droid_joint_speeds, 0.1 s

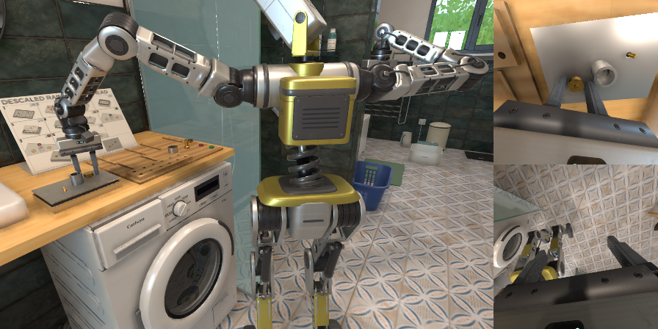R joints 148 89 -109 134 -60 116 -128, 241 -329 1130, 0 0 -100, 0 -100 0, 110. L joints 33 126 -94 83 140 -50 149, 52 686 935, 0 0 -100, -54 84 0, 35. Torso joints 431. Base. Camera -744 217 1257, 93 -5 -37, -6 -100 -2

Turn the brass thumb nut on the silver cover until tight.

[0.00, 0.00, 0.00, 0.00, 0.00, 0.00, 0.00, 0.00, 0.01, 0.01, 0.00, 0.01, 0.00, 0.00, -0.02, 1.00, 0.000, 0.000, 0.000, 0.00]
